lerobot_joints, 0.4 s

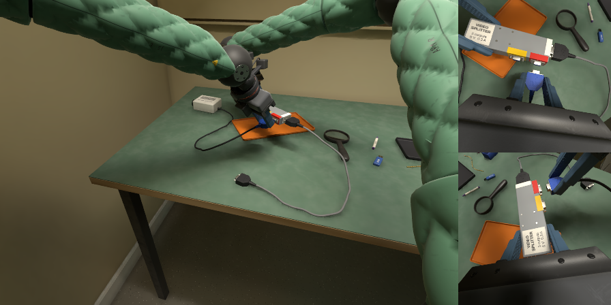R joints -55 145 36 79 133 -112 9, 776 -418 911, -69 -16 -71, -23 97 0, 50. L joints 124 -1 -114 97 -64 30 12, 659 -375 917, 14 -56 -82, -97 -24 0, 33. Torso joints 446. Camera 145 -40 1223, 75 -33 -57, -40 -92 0
{"right_j1.pos": -55.0, "right_j2.pos": 144.8, "right_j3.pos": 36.4, "right_j4.pos": 78.7, "right_j5.pos": 133.1, "right_j6.pos": -112.4, "right_j7.pos": 9.4, "right_grip.pos": 45, "left_j1.pos": 123.7, "left_j2.pos": -0.8, "left_j3.pos": -114.3, "left_j4.pos": 96.8, "left_j5.pos": -64.4, "left_j6.pos": 30.5, "left_j7.pos": 12.1, "left_grip.pos": 30, "t1.pos": 445.8}

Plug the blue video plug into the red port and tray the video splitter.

{"right_j1.pos": -55.0, "right_j2.pos": 144.9, "right_j3.pos": 36.4, "right_j4.pos": 78.6, "right_j5.pos": 133.3, "right_j6.pos": -112.7, "right_j7.pos": 9.5, "right_grip.pos": 36, "left_j1.pos": 123.6, "left_j2.pos": -1.1, "left_j3.pos": -114.2, "left_j4.pos": 96.4, "left_j5.pos": -64.4, "left_j6.pos": 30.5, "left_j7.pos": 12.1, "left_grip.pos": 0, "t1.pos": 445.9}
